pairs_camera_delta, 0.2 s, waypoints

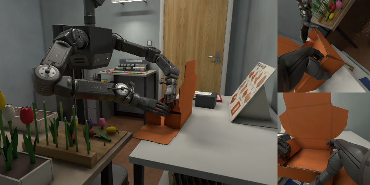R 86 85 947, 49 54 68, 82 -2 -57, 81, tips 12 -24 95, 18 103 95, 3 104 96, -10 104 93, -24 99 77. L 176 75 1122, 19 97 15, 42 -22 88, 41, tips 13 -14 105, 18 -68 105, 4 -67 105, -10 -65 102, -23 -67 92. Base. Camera 413, 0 -97 -23

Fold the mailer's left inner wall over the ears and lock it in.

R: position x=+0 y=+2 z=+0 rotation rx=+0.0 ry=+0.0 rz=-0.2 thumb thumb_x=-1 thumb_y=+0 thumb_z=+0 index index_x=+0 index_y=+0 index_z=+0 middle middle_x=-5 middle_y=+0 middle_z=-1 ring ring_x=+5 ring_y=-3 ring_z=+1 little little_x=+0 little_y=+1 little_z=-1 | L: position x=+2 y=+6 z=+4 rotation rx=+1.2 ry=-0.2 rz=-0.9 grip=-16 thumb thumb_x=+1 thumb_y=-11 thumb_z=-2 index index_x=+0 index_y=+8 index_z=-1 middle middle_x=+0 middle_y=+5 middle_z=-1 ring ring_x=+0 ring_y=+4 ring_z=+0 little little_x=+0 little_y=+4 little_z=+0 | base forward=+0 left=+0 turn_left=+0.0
